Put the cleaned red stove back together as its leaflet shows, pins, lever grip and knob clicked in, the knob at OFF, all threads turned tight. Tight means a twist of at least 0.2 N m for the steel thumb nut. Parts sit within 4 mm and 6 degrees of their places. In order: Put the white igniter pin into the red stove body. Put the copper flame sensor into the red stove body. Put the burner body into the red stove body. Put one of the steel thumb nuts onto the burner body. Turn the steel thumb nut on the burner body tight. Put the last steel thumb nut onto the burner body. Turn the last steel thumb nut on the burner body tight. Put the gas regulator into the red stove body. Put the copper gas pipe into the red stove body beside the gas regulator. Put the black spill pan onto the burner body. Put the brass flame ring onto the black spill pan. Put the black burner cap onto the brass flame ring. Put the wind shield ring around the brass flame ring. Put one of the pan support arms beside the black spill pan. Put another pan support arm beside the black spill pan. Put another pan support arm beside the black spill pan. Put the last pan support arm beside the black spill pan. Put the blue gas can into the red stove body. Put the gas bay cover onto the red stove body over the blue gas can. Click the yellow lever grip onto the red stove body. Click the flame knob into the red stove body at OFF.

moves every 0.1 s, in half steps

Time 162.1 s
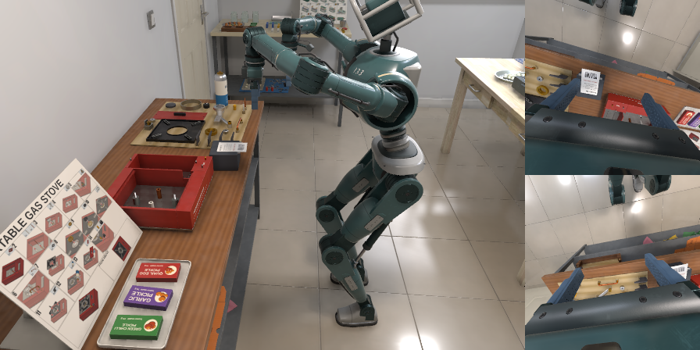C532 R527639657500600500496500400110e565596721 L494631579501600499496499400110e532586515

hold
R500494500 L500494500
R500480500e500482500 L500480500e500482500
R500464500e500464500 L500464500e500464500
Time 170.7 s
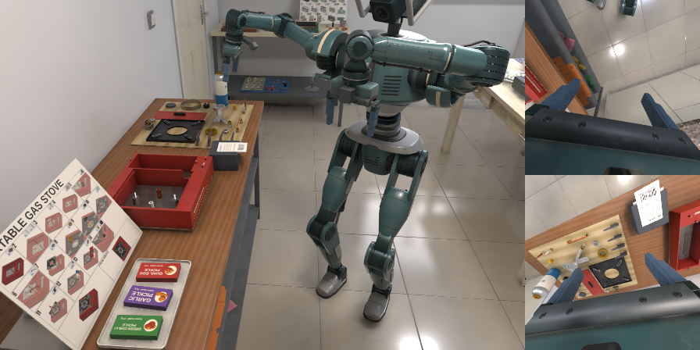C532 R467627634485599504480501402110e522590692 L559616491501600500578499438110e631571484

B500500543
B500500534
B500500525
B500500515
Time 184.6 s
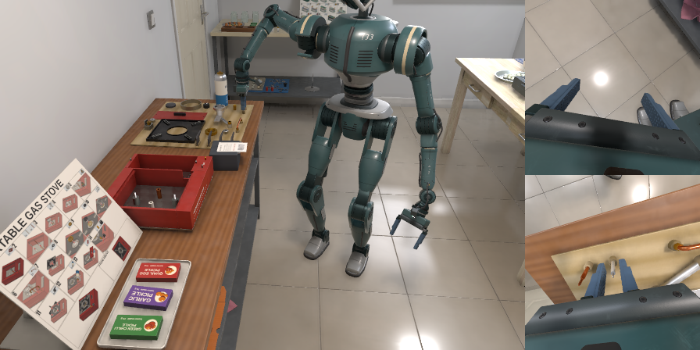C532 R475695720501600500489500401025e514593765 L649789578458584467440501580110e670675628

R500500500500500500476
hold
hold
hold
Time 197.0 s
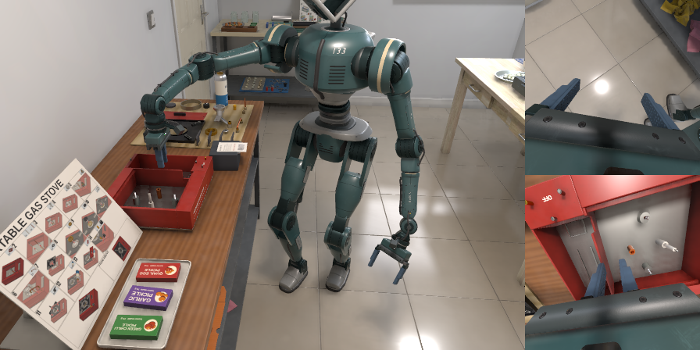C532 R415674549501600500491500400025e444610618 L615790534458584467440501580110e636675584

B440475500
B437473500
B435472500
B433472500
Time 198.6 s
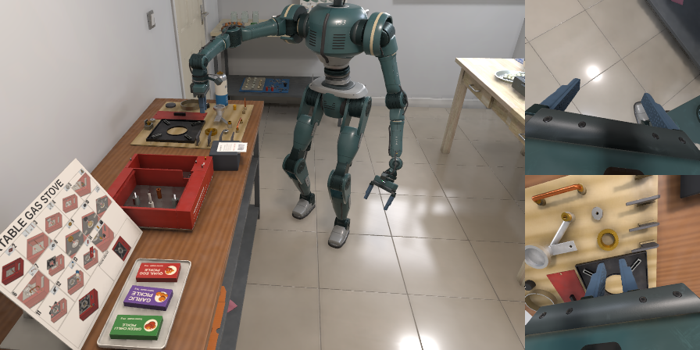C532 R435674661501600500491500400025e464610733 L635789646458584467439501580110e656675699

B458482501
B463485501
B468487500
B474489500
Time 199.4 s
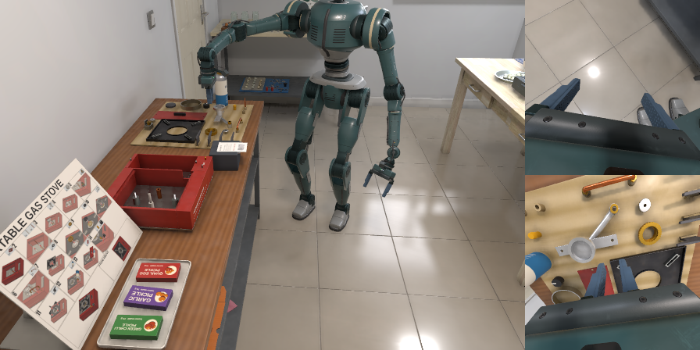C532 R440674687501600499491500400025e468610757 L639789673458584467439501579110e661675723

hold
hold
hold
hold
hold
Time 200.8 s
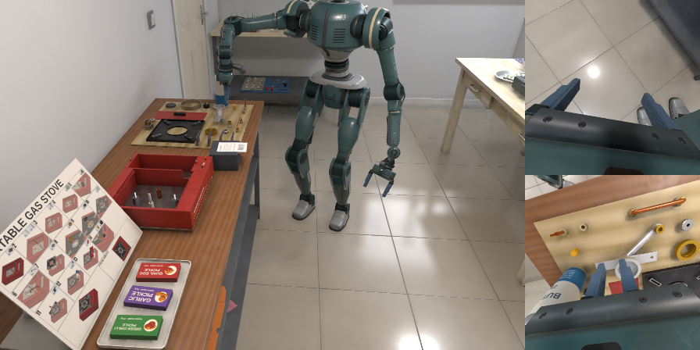C532 R459677710500600499491499400025e461609783 L640789673458584467439501579110e661675723

R567512580502502500500
R567514582
R563512579
R556512569
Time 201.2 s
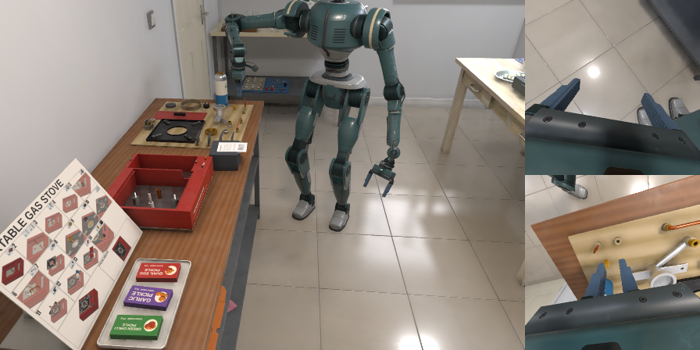C532 R473680727499600500490500401025e461609799 L640789673458584467439501579110e661675723

R547508554500502498500
R528506531
R510502511
hold
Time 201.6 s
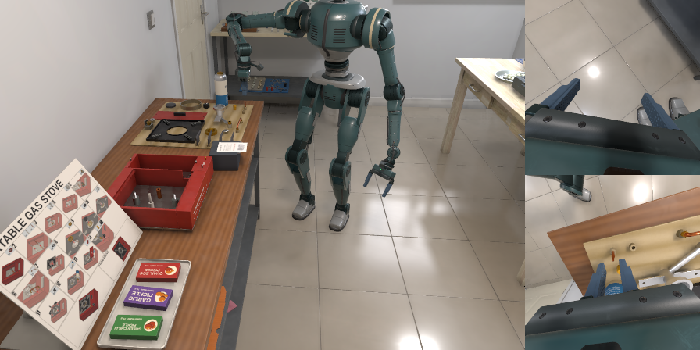C532 R477681733500600500489500401025e462609805 L640789673458584467439501579110e661675723

hold
hold
hold
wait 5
R500522498
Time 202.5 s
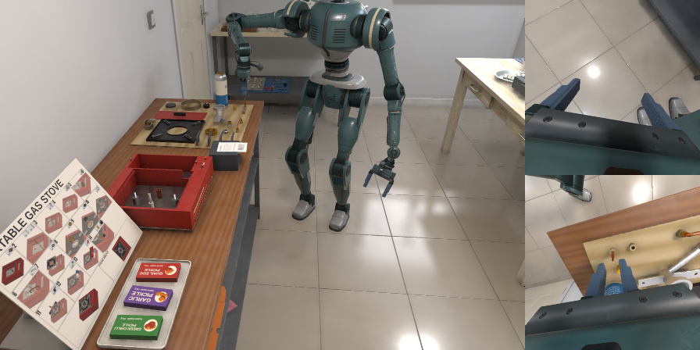C532 R477681733500600500489500401025e462609805 L640789673458584467439501579110e661675723

R500544498
R500556500
R500554502e499510487
R500544502
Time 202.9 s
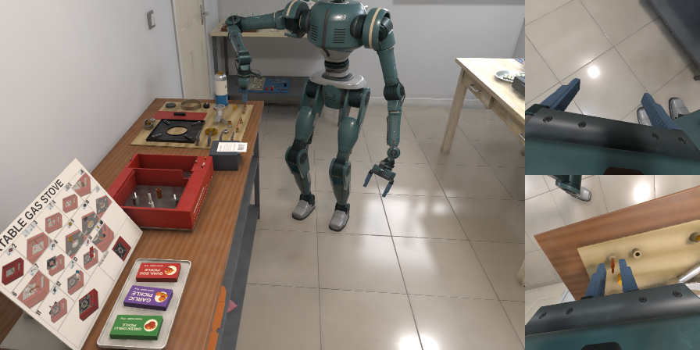C532 R477692733500600500489500401025e462612803 L640789673458584467439501579110e661675723

R498530500
R500516500
hold
hold
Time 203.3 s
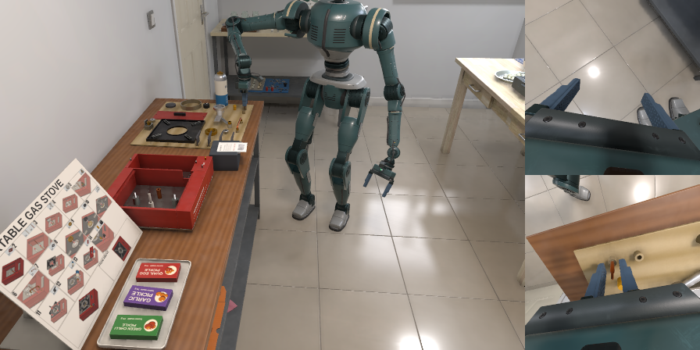C532 R477695732500600500489500401025e462613802 L640789673458584467439501579110e661675723

R500500500500500500476
hold
hold
hold
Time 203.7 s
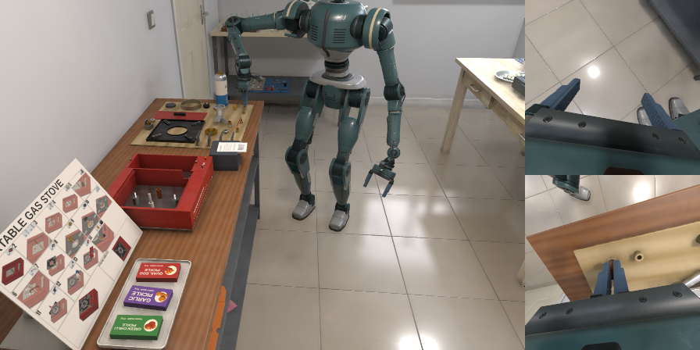C532 R477695732500600500489500401006e462613802 L640789673458584467439501579110e661675723

hold
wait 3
R500480500
R497460497
R483450477
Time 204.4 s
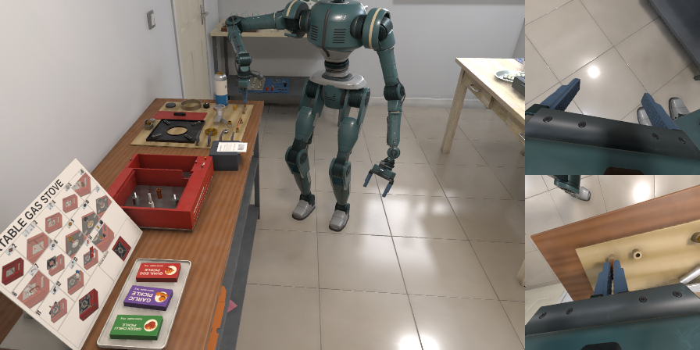C532 R477692732500600500489500401006e462612802 L640789673458584467439501579110e661675723

R464450454500498500500
R450448435
R442446425
R439446420e496486431
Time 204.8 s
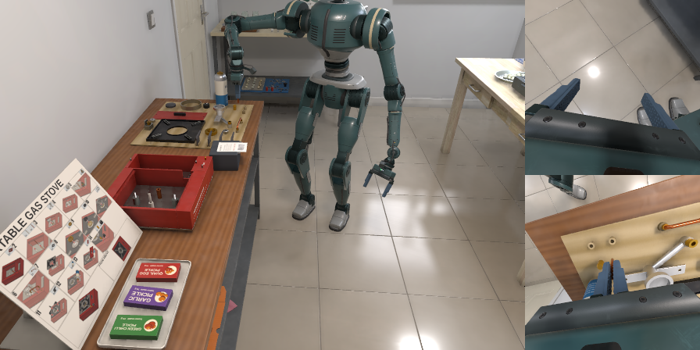C532 R468680720501600500490500401006e461610794 L640789673458584467439501579110e661675723

R439448420e499480428
R445454429e503488437
R454462444500498502500e504490448
R472478469
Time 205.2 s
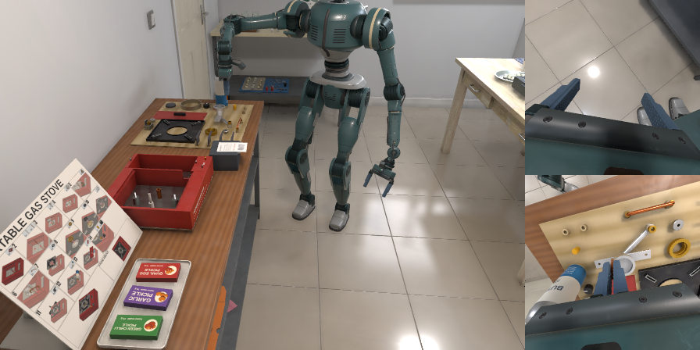C532 R457671706501600500490500400006e461607780 L640789673458584467439501579110e661675723

hold
R500500500
hold
hold
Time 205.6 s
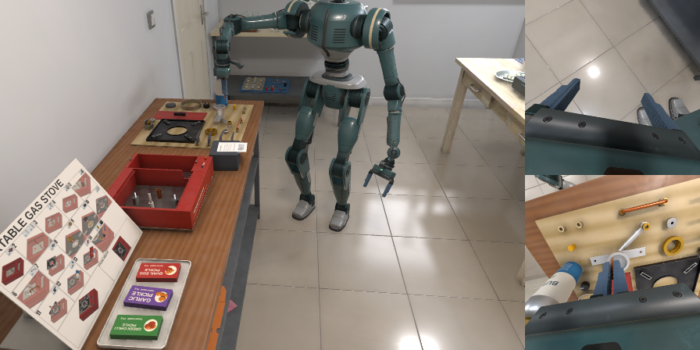C532 R455669704500600500491500400006e462607779 L640789673458584467439501579110e661675723

hold
hold
R500502500
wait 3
B502501500
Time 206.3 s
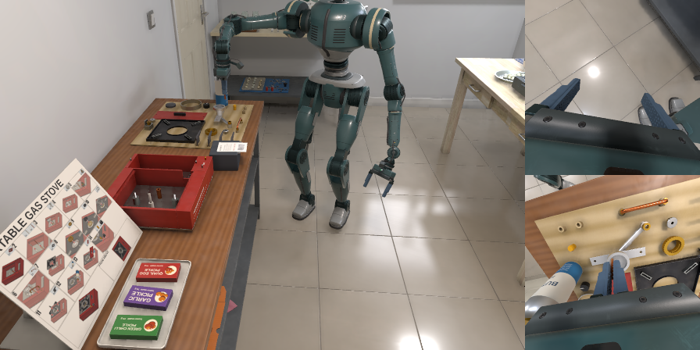C532 R455670704500600500491500400006e462607779 L640789673458584467439501579110e661675723

B506503500
B513505500
B520508500
B527511500
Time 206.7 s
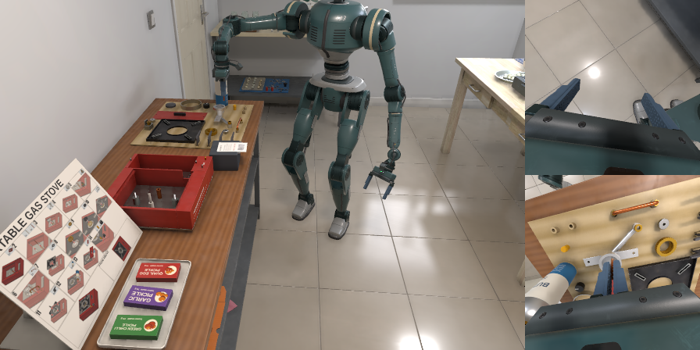C532 R454670699500600500491500400006e461607774 L639789668458584467439501579110e660675718

B534513500
B540515500
B546518500
B550520500
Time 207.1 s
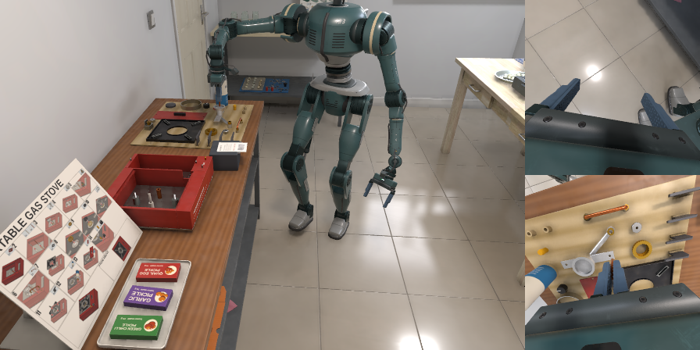C532 R450670679500600500491500400006e457607757 L635789648458584467439501579110e657675701

R500500500 B555522500
B559523500
B563525500
B565526500
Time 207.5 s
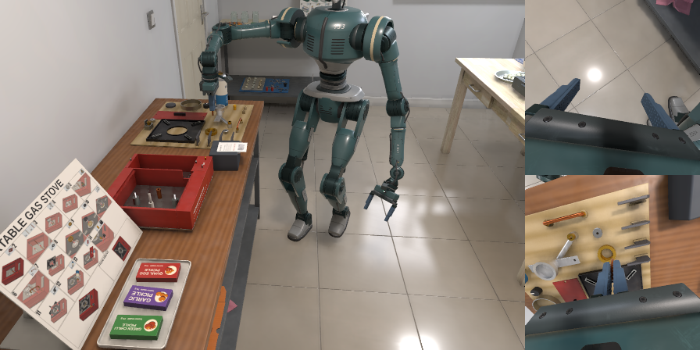C532 R446670656500600500491500400006e452607731 L630789625458584467439501579110e651675675

B567527500
B568527500
B569527500
B569527500
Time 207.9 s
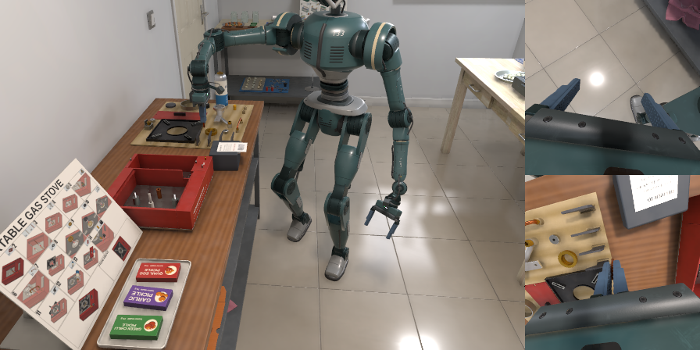C532 R439670622500600500491500400005e446607701 L624789591458584467439501579110e646675645

B568527500
B567526500
B565526500
B561524500
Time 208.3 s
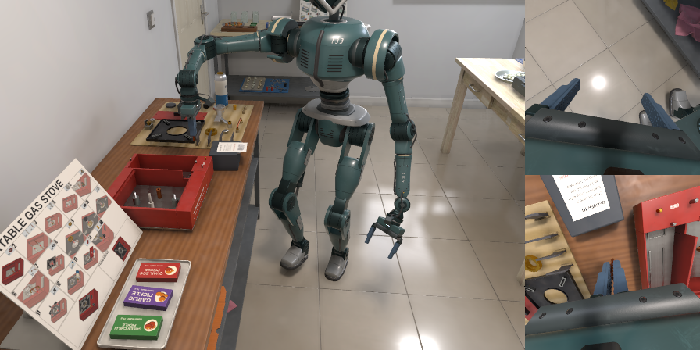C532 R433670592500600500491500400006e440607671 L618790561458585467439501579110e640675615

B558523500
B554521500
B549520500
B543517500
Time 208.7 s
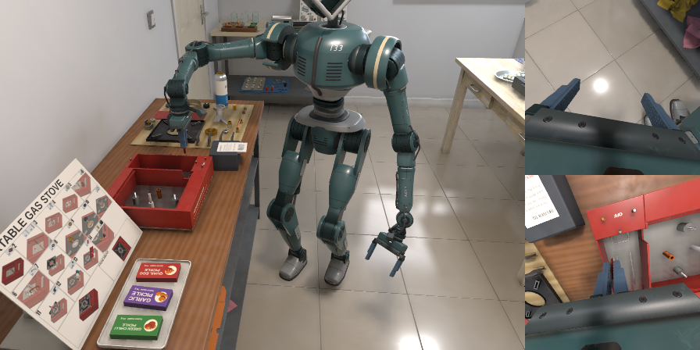C532 R429670569500600500491500400006e436607646 L613790538458585467439501579110e635675590

B538515500
B532512500
B525510500
B518507500
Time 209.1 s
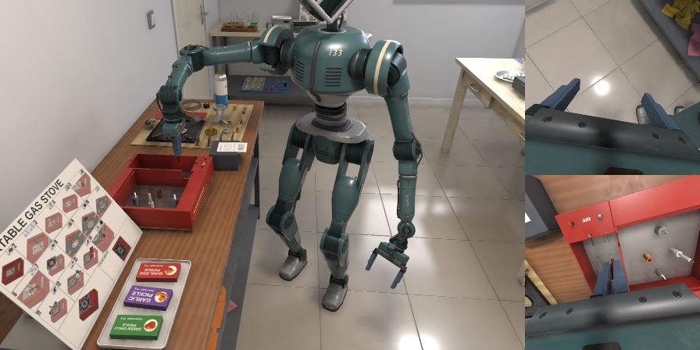C532 R426670555500600500491500400006e433607632 L611790524458585467439501579110e632675576

B512505500
hold
hold
hold
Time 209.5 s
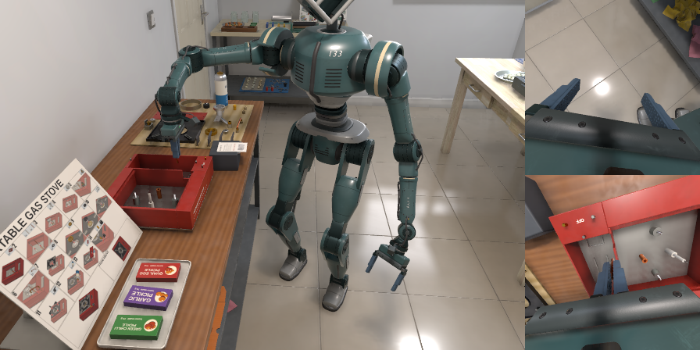C532 R426670553500600500491500400006e432607628 L610789522458584467439501579110e632675573

hold
hold
hold
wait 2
R480506473
